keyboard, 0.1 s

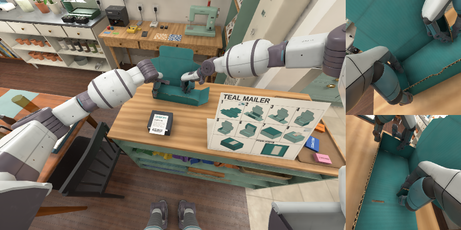R 94 625 627, 0 100 -1, -83 0 56, 0, tips 23 47 152, 30 66 153, 6 67 153. L -105 592 603, -13 99 1, -18 -1 -98, 43, tips 22 -13 154, 23 -100 155, 9 -54 91. Base. Head 0 56. Camera 647, 0 83 56, 100 0 0

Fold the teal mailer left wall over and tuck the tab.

L> f1 x2
